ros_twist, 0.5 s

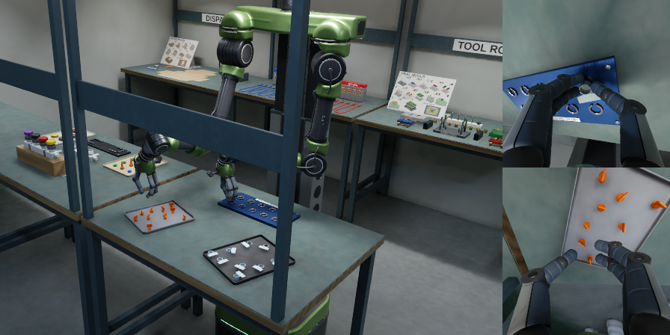R 563 -261 922, 0 0 -100, -10 100 0, 26, tips 0 -22 145, 12 21 147, -12 21 147. L 280 -71 863, 6 29 -96, -38 -88 -28, 12, tips 0 15 145, 12 -12 146, -12 -16 147. Base. Camera 1707 1076 1727, -75 -55 -37, -60 80 4

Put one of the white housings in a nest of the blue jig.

right_twist: {linear: {x: 0.000, y: 0.000, z: 0.000}, angular: {x: 0.00, y: 0.00, z: 0.00}}
right_gripper: {position: 0.026}
right_thumb: {thumb_x: 0.000, thumb_y: 0.000, thumb_z: 0.000}
right_index: {index_x: 0.000, index_y: 0.000, index_z: 0.000}
right_middle: {middle_x: 0.000, middle_y: 0.000, middle_z: 0.000}
left_twist: {linear: {x: -0.001, y: 0.004, z: -0.010}, angular: {x: -0.34, y: 0.03, z: 0.00}}
left_gripper: {position: 0.000}
left_thumb: {thumb_x: 0.000, thumb_y: 0.001, thumb_z: 0.002}
left_index: {index_x: 0.000, index_y: 0.000, index_z: 0.000}
left_middle: {middle_x: 0.000, middle_y: 0.002, middle_z: -0.001}
cmd_vel: {linear: {x: 0.000, y: 0.000}, angular: {z: 0.000}}
